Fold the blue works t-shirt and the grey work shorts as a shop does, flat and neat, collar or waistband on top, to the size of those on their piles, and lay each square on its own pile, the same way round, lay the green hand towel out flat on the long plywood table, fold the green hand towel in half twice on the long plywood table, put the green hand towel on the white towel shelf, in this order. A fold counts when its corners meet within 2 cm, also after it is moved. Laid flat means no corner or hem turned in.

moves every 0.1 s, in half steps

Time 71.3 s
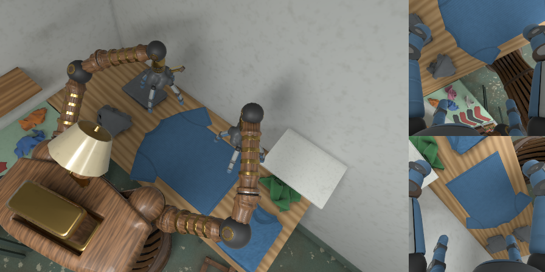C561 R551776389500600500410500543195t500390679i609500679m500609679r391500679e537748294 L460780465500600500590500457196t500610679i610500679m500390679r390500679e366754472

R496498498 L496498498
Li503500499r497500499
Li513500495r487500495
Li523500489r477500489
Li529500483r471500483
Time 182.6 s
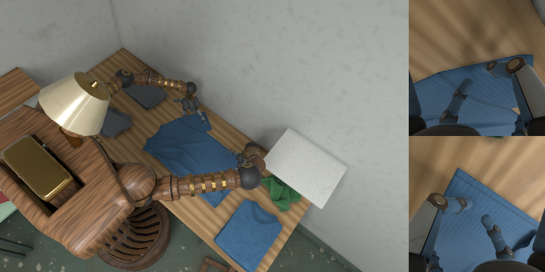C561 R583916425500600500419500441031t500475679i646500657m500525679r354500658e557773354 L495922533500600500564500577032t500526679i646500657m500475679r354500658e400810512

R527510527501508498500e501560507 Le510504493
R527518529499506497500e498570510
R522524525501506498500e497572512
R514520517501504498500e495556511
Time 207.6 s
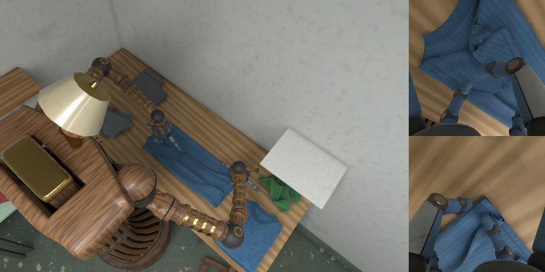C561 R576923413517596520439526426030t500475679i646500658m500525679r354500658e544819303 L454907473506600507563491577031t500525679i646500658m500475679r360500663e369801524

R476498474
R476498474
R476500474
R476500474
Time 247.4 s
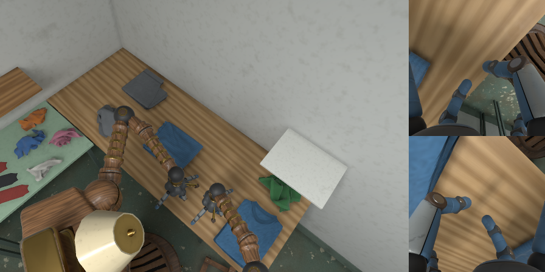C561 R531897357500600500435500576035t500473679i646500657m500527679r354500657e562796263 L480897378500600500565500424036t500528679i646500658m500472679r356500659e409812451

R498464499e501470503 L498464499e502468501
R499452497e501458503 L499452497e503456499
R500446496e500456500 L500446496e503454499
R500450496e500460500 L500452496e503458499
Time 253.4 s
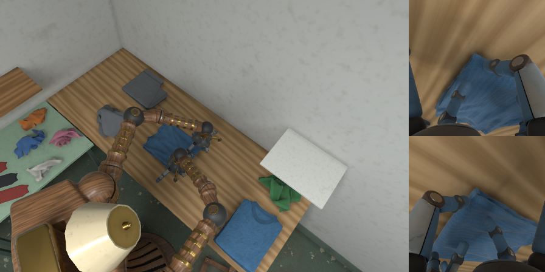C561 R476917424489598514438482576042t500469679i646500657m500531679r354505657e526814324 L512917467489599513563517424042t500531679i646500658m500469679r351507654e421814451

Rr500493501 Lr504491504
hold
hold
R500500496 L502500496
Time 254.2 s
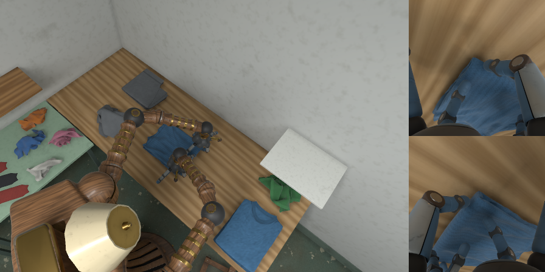C561 R477920423491599511436486576042t500469679i646500657m500531679r354500658e524815325 L513920467491599511563514424042t500531679i646500658m500469679r354500657e420816450

R501526498495500496500 L500526496495500496500
R499524497 L499524497497500497500
R499518497499500497500 L499518497
R499512497 L499512497498500499500
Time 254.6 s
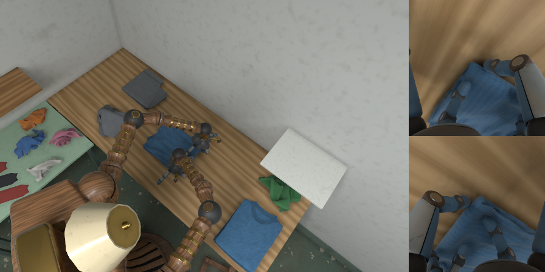C561 R477925423493599508436489576042t500469679i646500657m500531679r354500658e521818327 L513926467493599509563511424042t500531679i646500658m500469679r354500657e420819450

R499506497 L499506497
R499502497500500500500
hold
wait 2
Rt500505500m500496500 Lt500496500m500504500
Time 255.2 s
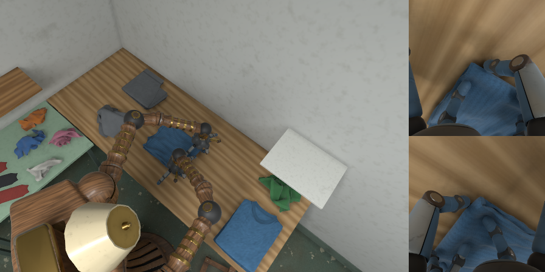C561 R477926423493599508436489576041t500470679i646500657m500530678r354500658e520819327 L513926467493599508564511424041t500531679i646500658m500470679r354500657e420820450

R498500499 L498498499
Rt500505500 Lt500496500m500505500
R496500498t500505500m500496500 L498500499t500496500m500505500
Rt500505500m500496500 L498500499t500496500m500505500
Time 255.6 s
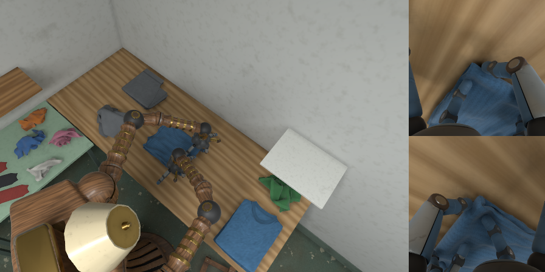C561 R476926424493599508436489576030t500477679i646500657m500526679r354500658e520819328 L513926467493599508564511424032t500525679i646500658m500474679r354500657e420820450

R498502499t500505500m500496500 L498500499t500495500m500506500
R498502499t500505500m500495500 L498500499t500495500m500506499
Rt500505500 L496500500t500495500m500504499
R499502497t500505500m500498500 Lt500495500m500501499
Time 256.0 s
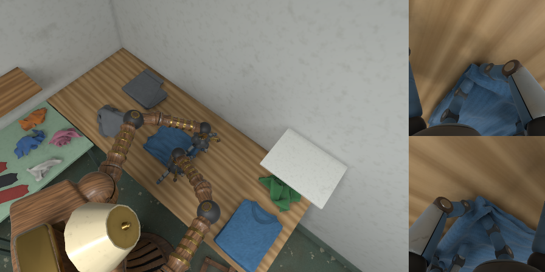C561 R476926424493599509436489576022t500482679i646500657m500523679r354500658e519819328 L512926468493599508563511424022t500519679i646500658m500477679r354500657e419820450

R498502499t500506500m500501500 L498502499t500495500
Rt500506500 L498502499t500495500
R498502499t500507499 L498500499t500494500
R496502498t500508498 L497500501t500494499
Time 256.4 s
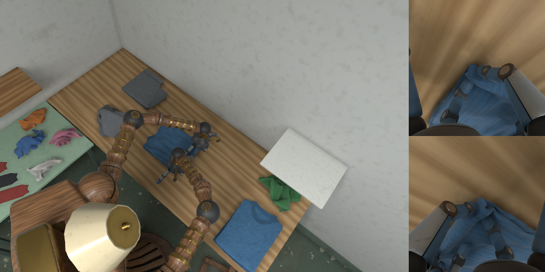C561 R476926425493599508436489576017t500487680i646500657m500524679r354500658e519819328 L512926468493599508563511423018t500514680i646500658m500477679r354500657e419820450

R496502498t500508498 Lt500493499
Rt500508499 Lt500493499
Rt500507500 Lt500497499
Rt500511497i499500501m500493497 Lt500487492i498500502m501517492r503500503
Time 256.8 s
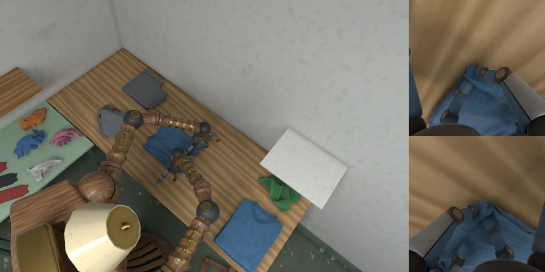C561 R476926425493599508436489576011t500494681i646500657m500524679r354500658e519819329 L512926468493599508563511423014t500510680i646500658m499476679r354500657e419820450

Rt500519487i496500504m500475487r503500503 Lt500477484i495500505m501533480r506500505
Rt500528478i493500506m500462475r507500506 Lt500471477i491500508m501542469r508500506
Rt500528475i491500507m499459470r509500508 Lt500474480i492500507m501537472r508500506
Rt500528477i491500507m499461471r508500506 Li492500506r508500506
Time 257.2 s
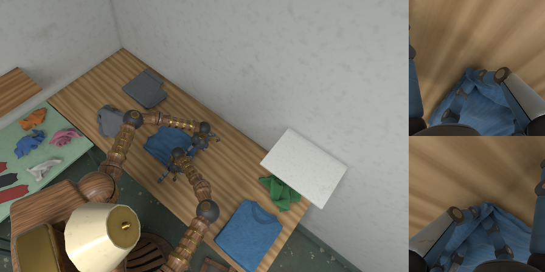C561 R475926425493599508436489576003t500497678i635500667m501520676r361500664e519819329 L512926468493599508564511424003t500505676i638500665m499482676r363500664e419820450

Ri494500504m499461472r509500506 Lt500475481i492500506r508500505
Ri497500502r506500504 Lr508500505
Rr502500501 Li498500501r508500505
Lr508500505
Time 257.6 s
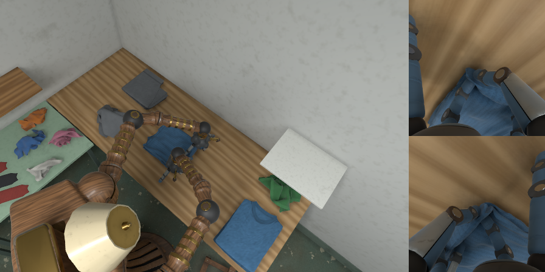C561 R475926425493599508436489576003t500497678i627500673m501520676r375500674e519819329 L512926468493599508563511423003t500505676i629500671m499482676r373500671e419820450

Ri502500498 Lr508500504
Li496500502r508500504
Li495500503r507500504
Li495500503
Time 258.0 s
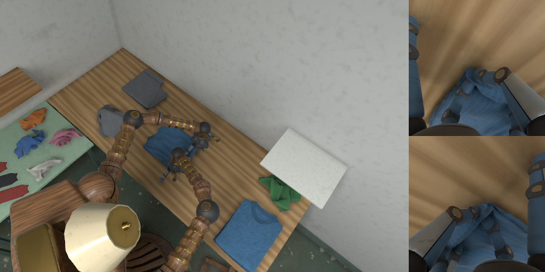C561 R475926425493599508436489576003t500497678i623500675m501520676r376500674e519819329 L512926468493599508563511423003t500505676i625500673m499482676r381500675e419820450

Li495500502r504500502
hold
R499498497 L499496497i497500501
R499494497 L498492499i495500502
R497486497498500499500 L498484499i495500502
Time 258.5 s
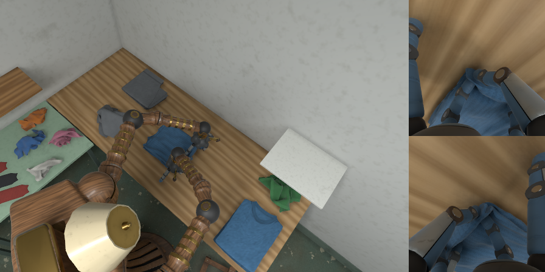C561 R475925425493599508436489576003t500497678i623500675m501520676r376500674e519819329 L512926468493599508563511423003t500505676i619500675m499482676r384500676e419820450

R497476497 L496474498499500497500
R496466500499500497500 L496466500
R493458501497500497500 L492458503499500497500
R491456500 L491456505496500498500
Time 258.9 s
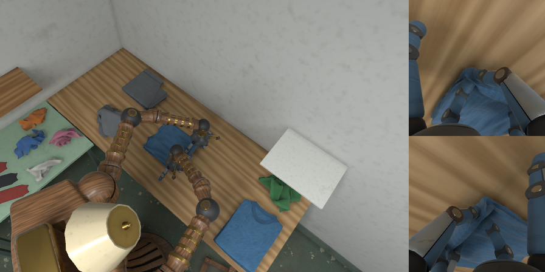C561 R475919425495600507436491576002t500497678i623500675m501519676r376500674e518815329 L511919469495600507564509423003t500505676i616500677m499482676r384500677e416816451

R491456505496498498500 L491456505496498498500
R491458505495498496500 L491458505497498497500
R489458506 L489458506497498497500
R489464506497500497500 L489462506496498498500
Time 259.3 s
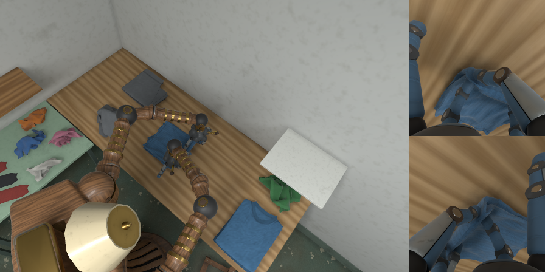C561 R473910427497600504435494576002t500497678i623500675m501519676r376500674e515810331 L509910471497600505565506424003t500505676i616500677m499482676r384500677e411811452

R490472502 L492470503496500498500
R493480501498498499500 L495480502
R497486501 L497488501
L498492499
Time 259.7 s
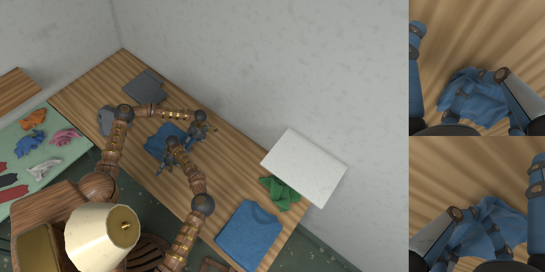C561 R471905428498600503435496576002t500497678i623500675m501519676r376500674e512808333 L508906472498600503565504424003t500505676i616500677m499482676r384500677e409810452

hold
hold
hold
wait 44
R496490498 L498492499
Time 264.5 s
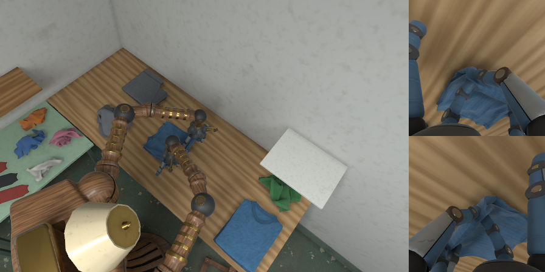C561 R471905428498600503435497576002t500497678i623500675m501519676r377500675e512807333 L507905472498600503565504424003t500505676i616500677m499482676r384500677e409809452

R496482500 L496484500
R489470504 L489470504498500499500
R486458507499502497500 L486456507
R482444512 L483442510499500497500
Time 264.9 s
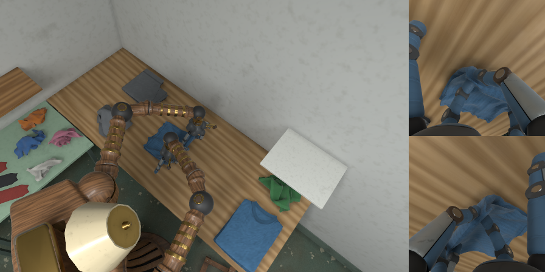C561 R469898430499600502435498576002t500497678i623500675m501519676r377500675e510804334 L505898474498600502565503424003t500505676i616500677m499482676r384500677e406806452

R479432513498500499500 L479430513
R477424512498500499500 L477424514498500499500
R478422510499500497500 L479424513496500498500
R481422509497500497500 L481422509
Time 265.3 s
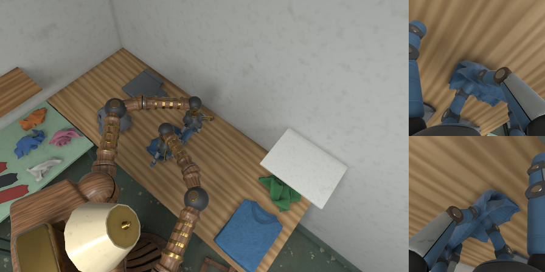C561 R465881433500600501435499576002t500497678i623500675m501519676r377500675e505797336 L501882477500600501565501424003t500505676i616500677m499482676r384500677e400798452

R482422507 L482420505498500499500
R483418504499498497500 L485418504498498499500
R487418499497496497500 L488416503496496498500
R491418496497496497500 L487418499496496498500
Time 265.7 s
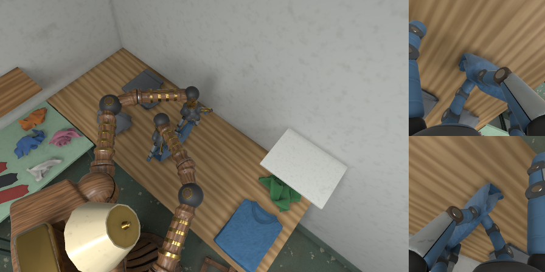C561 R462864435502600499434502575002t500497678i623500675m501519676r377500675e499789337 L498864478502600499566498425003t500505677i616500677m499483676r384500677e396789450

R495418491497496497500 L491418496499496497500
R499420487497496497500 L494420493499498497500
R505422483499496497500 L499422488497496497500
R512428477497494497500 L499426487497492497500
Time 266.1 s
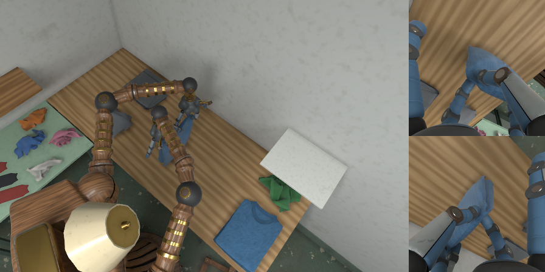C561 R462846432504600498432504573002t500497678i623500675m501519676r377500675e497780336 L497847477504600498569495427003t500505677i616500677m499483676r384500677e394781448

R521432472495490496500 L503432484497490497500
R528438466496486494500 L506438481495488496500
R535442461496484494500 L508440477495484496500
R541444457496482494500 L510444476498482495500
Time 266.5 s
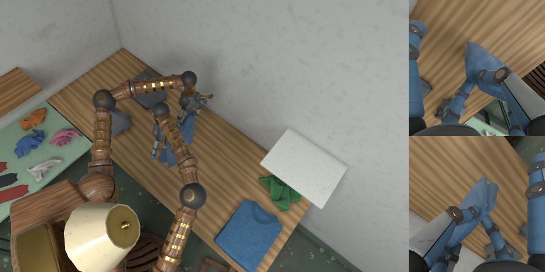C561 R469833425509600496424509565002t500497678i623500675m501519676r377500675e501771331 L499833473508600496576491435003t500505677i616500677m500483676r384500677e393775447

R543448458496482494500 L513448475498484495500
R537458461497486497500 L510458478496486494500
R529468469497490497500 L508468482497488497500
R520480478497492497500 L506478487499492497500
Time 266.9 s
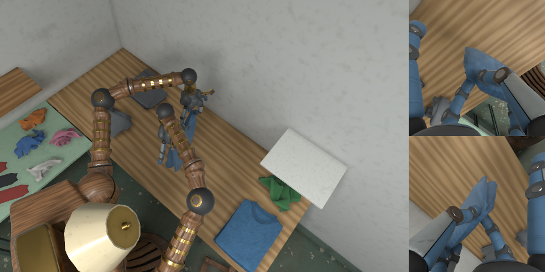C561 R477825418512599495419513557002t500497678i623500675m500519676r377500675e508765325 L501825469512599495582488444003t500505677i616500677m500483676r384500677e393770445

R511486485 L502486490
R504492491 L498492495498498499500
hold
hold
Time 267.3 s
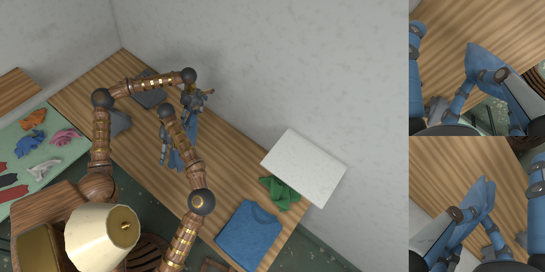C561 R479824417513599495418513556002t500497678i623500675m500519676r377500675e509763324 L501824469513599494582486445003t500505677i616500677m500483676r384500677e393770445

L500498496
hold
R500498496
hold
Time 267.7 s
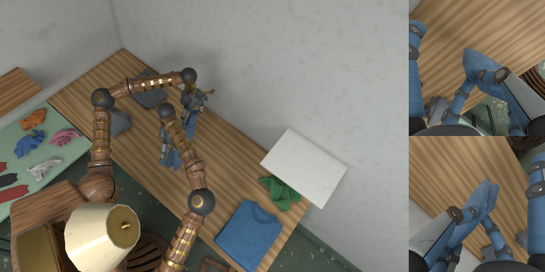C561 R479824417513599495418514556002t500497678i623500675m500519676r377500675e509763324 L502824469513599494582486445003t500505677i616500677m500483676r384500677e393770445

hold
hold
hold
hold
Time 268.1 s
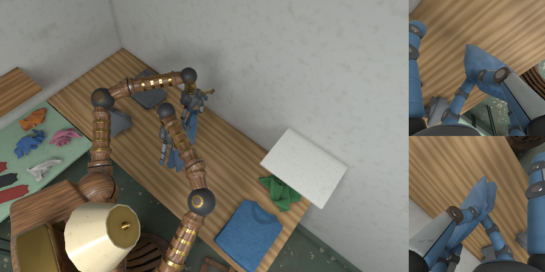C561 R479824417513599494418514556002t500497678i623500675m500519676r377500675e509763324 L501824469513599494582486445003t500505677i616500677m500483676r384500677e393770445

hold
hold
hold
hold
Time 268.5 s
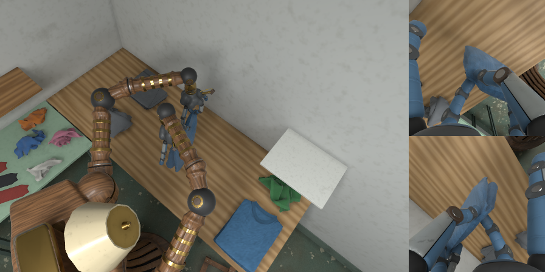C561 R479824417513599494418514556002t500497678i623500675m500519676r377500675e509763324 L501824469513599494582486445003t500505677i616500677m500483676r384500677e393770445

hold
Rr494500496
hold
hold
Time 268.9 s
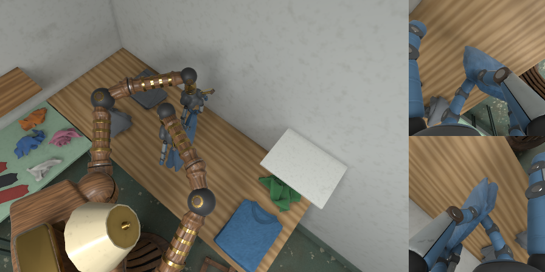C561 R479824417513599495418514556002t500497678i623500675m500519676r376500674e509763324 L501824469513599494582486445003t500505677i616500677m500483676r384500677e393770445

R504498491500498500500 L501496494
R513498486500494500500 L505496489501496498500
R526496476501492498500 L511496481501492498500
R539494467501488498500 L516494474501488498500
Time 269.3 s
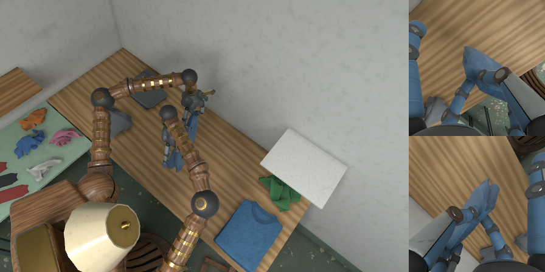C561 R483824414514599495416514552002t500497678i623500675m500519676r376500674e512762321 L503824467514599495584486448003t500505677i616500677m500483676r384500677e393769445

R553494458499484497500 L522494464501484498500
R566494450499482497500 L526494457499480497500e516502503
R569494447499480497500 L528492456500480496500e518516508
R571494448499478497500 L527492457500480496500e521524511
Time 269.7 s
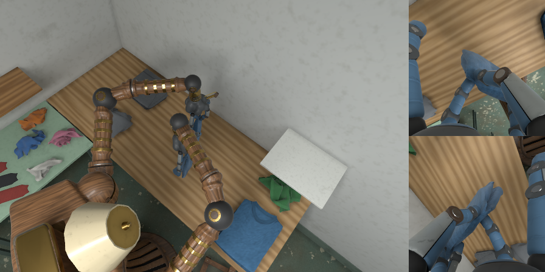C561 R498823404517599497409516539002t500497678i623500675m500519676r376500674e524759310 L510823458517599498591484461003t500505677i616500677m501483676r384500677e395769445

R568494449499478497500e559518454 L527494457499480497500e524514506
R568494449499480497500e563532456 L528494456499480497500e524500500
R571496448500480496500e554522452 L531494455500480496500
R571494448500480496500 L532494453500480496500
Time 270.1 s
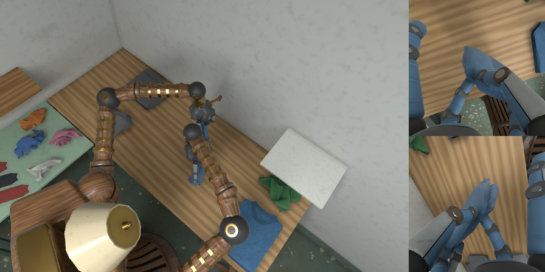C561 R514822394519598501405519523002t500497678i623500675m500519676r376500674e538762298 L517822449519598500595481476003t500505677i616500677m501483676r384500677e399769445

R570494450499480497500 L529494454500480496500e530504502
R569494452499480497500 L529492454500480496500e536520507
R571496453498480495500 L532494453499480497500e538514503
R573494453498480495500 L533496454499480497500
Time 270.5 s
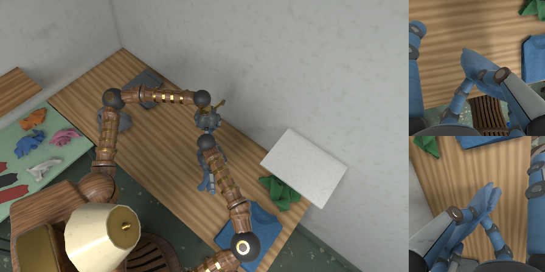C561 R531821384522598503403522508003t500497678i623500675m499519676r376500674e547761284 L525822440521598503597479492003t500505677i616500677m502483676r384500677e406769445

R573494453499480497500 L535494450500480496500e541498496
R571496453499480497500 L533494449500480496500e545518502
R573494453500482496500 L536494448500480496500e550516500
R574494456500482496500 L536496448502480496500e552498492
